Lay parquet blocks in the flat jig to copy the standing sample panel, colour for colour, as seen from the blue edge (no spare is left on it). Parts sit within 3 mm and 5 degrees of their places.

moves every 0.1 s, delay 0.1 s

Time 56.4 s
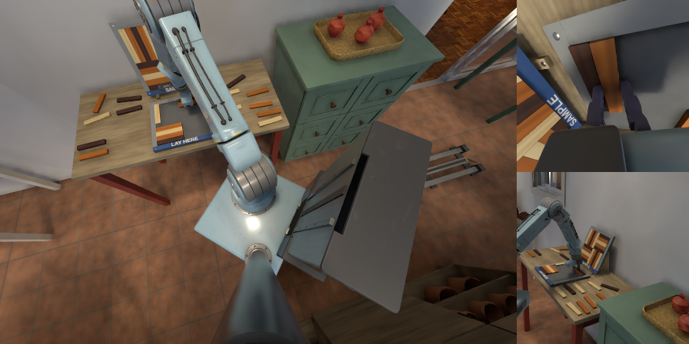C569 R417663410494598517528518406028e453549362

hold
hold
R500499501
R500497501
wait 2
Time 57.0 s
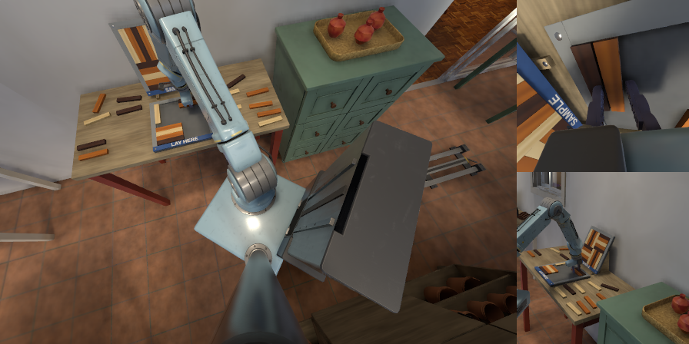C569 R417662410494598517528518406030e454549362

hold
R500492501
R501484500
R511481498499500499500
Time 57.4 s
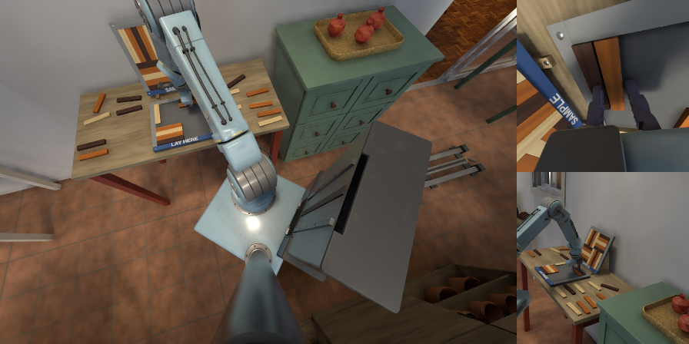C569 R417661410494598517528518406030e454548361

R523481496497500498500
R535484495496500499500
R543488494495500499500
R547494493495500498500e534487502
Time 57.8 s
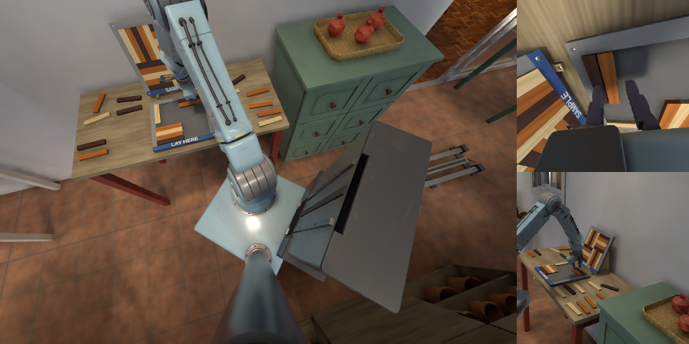C569 R426653409495599514528515405030e462541359

R549498493495500498500
R550503493496500499500
R548507493496500499500
R544513493495500499500
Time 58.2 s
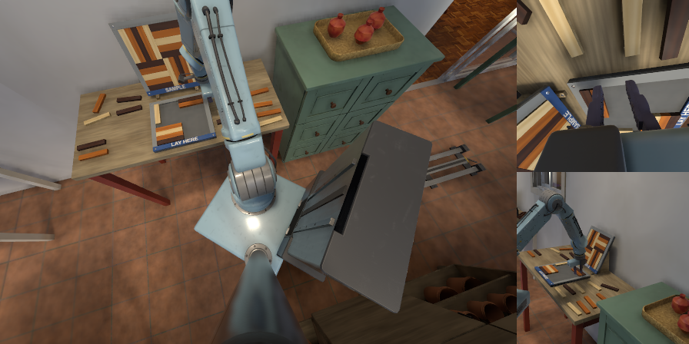C569 R447651406497600507529508405030e476537360

R538517494495500498500
R525521496496500498500
R514522497497500499500
R506515499
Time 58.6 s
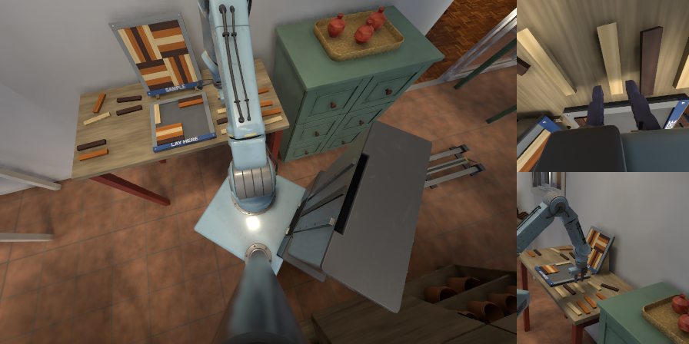C569 R462658403499600501529501404030e484539364

hold
hold
R500500500
R500501500
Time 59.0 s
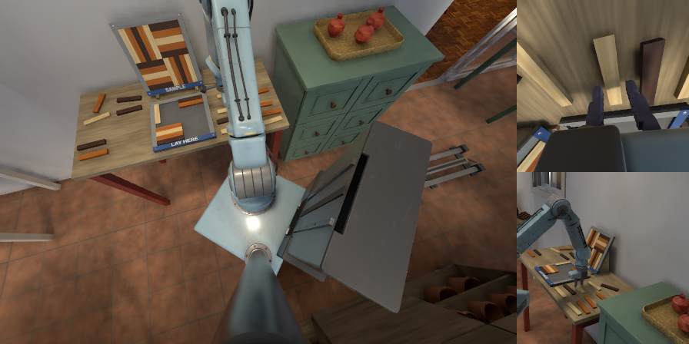C569 R464662403499600499529499404030e484541366

R499508499
R499514499
R499511499
R500505500
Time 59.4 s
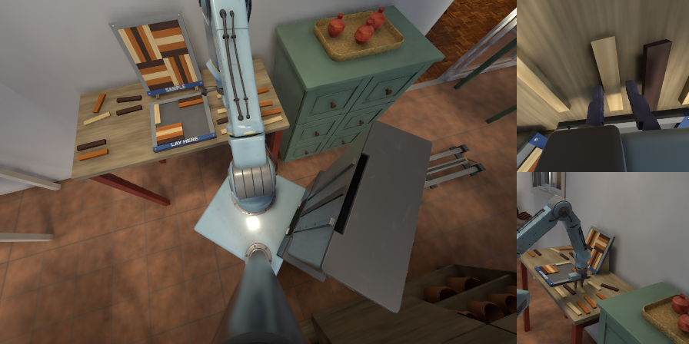C569 R464666403500600499529499404030e483543368

R500501500
hold
R500500500500500500470
R500500500
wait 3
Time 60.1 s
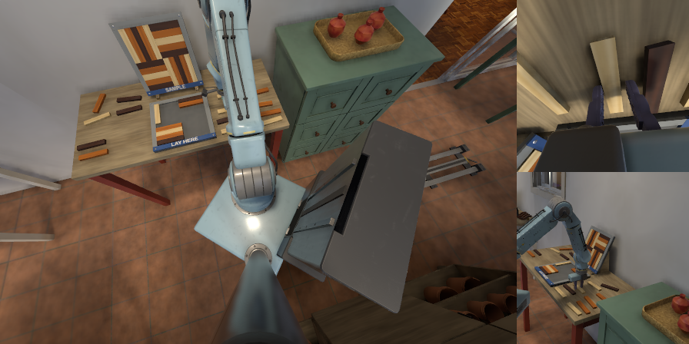C569 R464666403500600499529499404030e483544369

hold
hold
hold
hold
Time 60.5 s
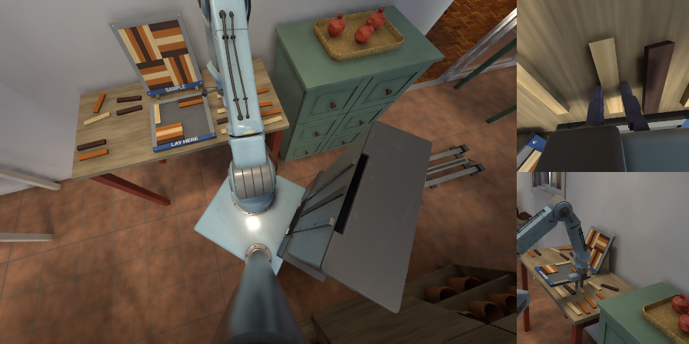C569 R464666403500600499529499404023e483544368

hold
R500498500e503499500
R500490500e506494496
R500483500
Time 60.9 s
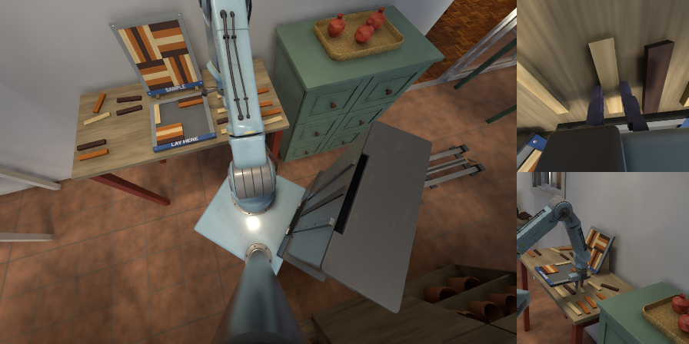C569 R464666402500600499529499404022e483544368

R500487500
R500495500
hold
hold
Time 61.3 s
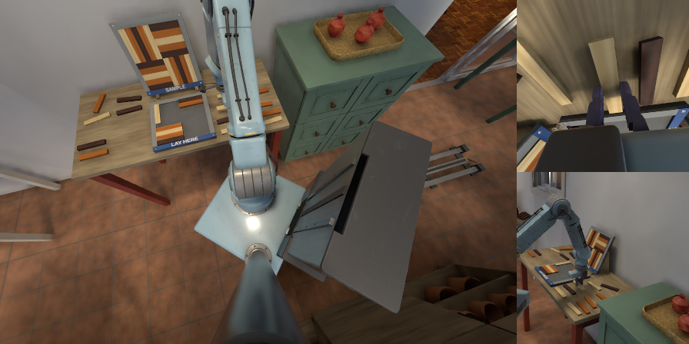C569 R464661402500600499529499404022e485541366

R491490500502500500500
R480480500503500501500
R468477499504500501500
R461481499504500501500
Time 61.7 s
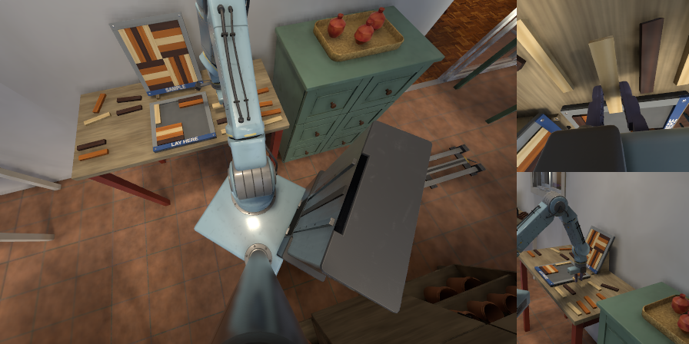C568 R458656403499600502529503404022e483538363

R455484498504500501500
R453489498504500502500
R452495498504500502500e474503493
R451500498504500501500e472507495
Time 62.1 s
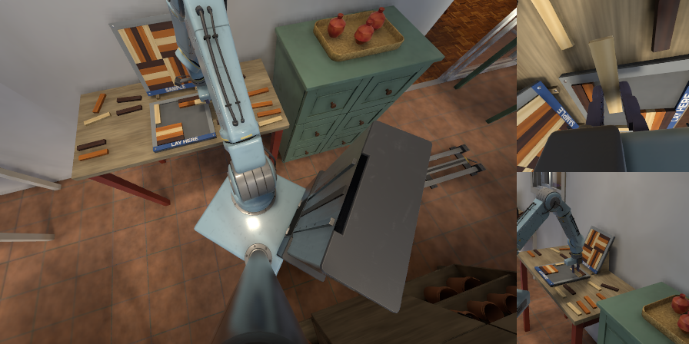C569 R439650402497600508529509405022e472535357

R454505498504500501500
R461510498504500501500
R473515499504500502500
R484519500503500501500
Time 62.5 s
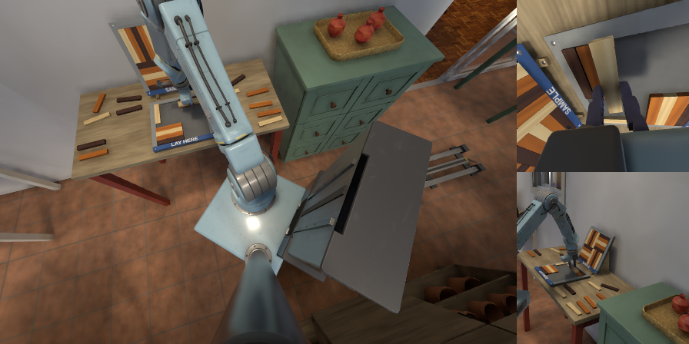C569 R421653401496599514529515405022e459539355

R492519502502500501500
R498517502
R502512503
R502509503
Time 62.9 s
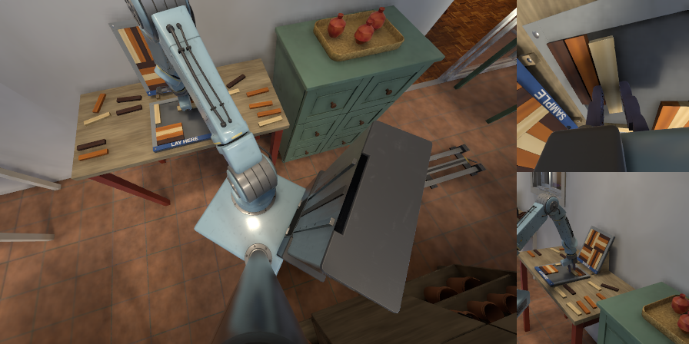C569 R418661401495599516528517406022e453544357

R501505506
R502502507
R501501505
R500500502500500500510
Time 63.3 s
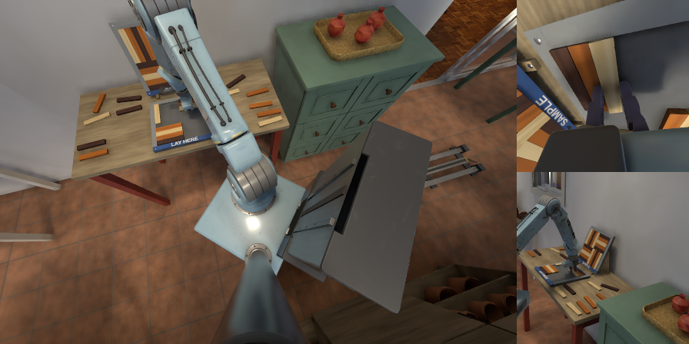C569 R419662404495599516528517405022e453546359

R500500501500500500508
hold
hold
hold
R500498501
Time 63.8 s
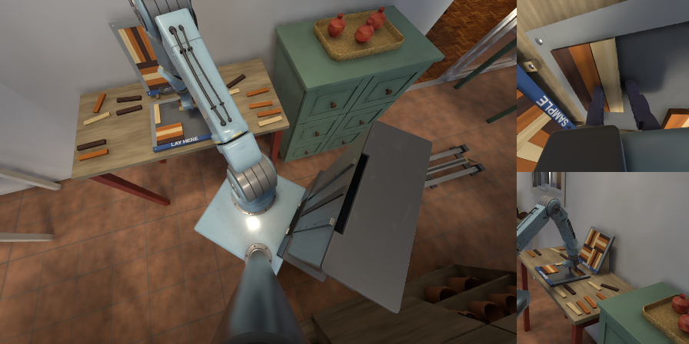C569 R419662404495599516528517405030e453547359

R500497502
hold
hold
hold
R500492500
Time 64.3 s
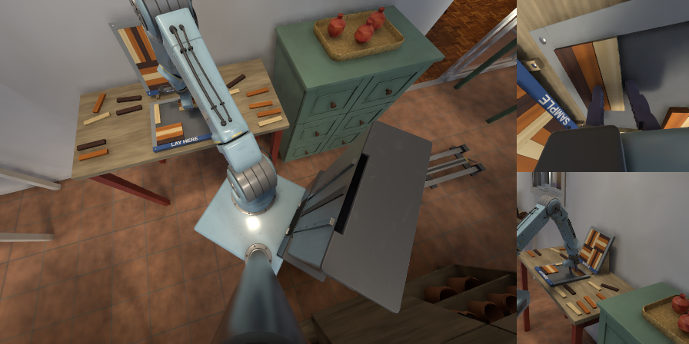C569 R419662404495599516528517405030e454546359

R502485500
R513482500499500500500
R526484502498501499500
R538486503497501499500
